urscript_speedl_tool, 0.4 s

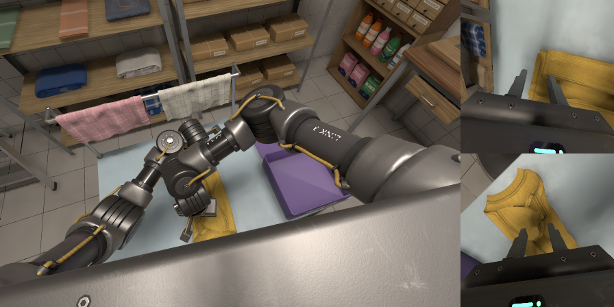R -97 708 177, -2 100 6, -100 -2 1, 42. L -132 719 429, -11 95 29, 33 31 -89, 42. Base. Head -12 60. Camera 788, 0 87 50, 100 0 0

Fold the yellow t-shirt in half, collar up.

speedl(in_tool([-0.006, -0.073, -0.003, -0.05, 0.02, 0.33]), a=5) # right
rq_move(159) # right
speedl(in_tool([-0.077, 0.036, -0.022, 0.00, 0.00, 0.00]), a=5) # left
rq_move(159) # left
set_base([0.000, 0.000, 0.000])
set_head([0.00, 0.00])
